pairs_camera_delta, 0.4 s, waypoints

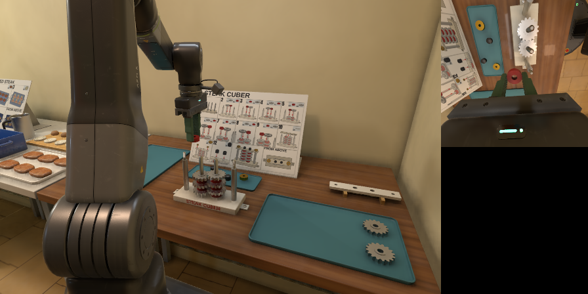R -81 -35 793, 1 93 37, -39 35 -85, 32. Base. Camera 443, -1 -93 -37

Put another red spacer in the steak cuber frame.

position x=+23 y=+36 z=-48 grip=-12 | base forward=+0 left=+0 turn_left=+0.0
